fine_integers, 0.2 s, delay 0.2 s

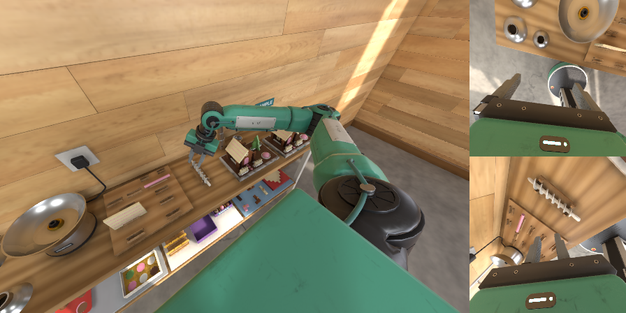R 538 -194 146, 18 38 -91, -71 -59 -38, 28. L 449 373 315, 0 0 -100, 0 -100 0, 110. Base. Camera 117 -51 599, 54 -44 -71, -63 -78 0
53820,-19441,14578,-24737,11126,-104,2840,44949,37336,31479,31411,8,-67,11000,0,0,0

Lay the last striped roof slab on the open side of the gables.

54314,-9587,13597,-24231,15009,-52,2840,44951,37366,31464,31395,8,-67,11000,3,6,-1
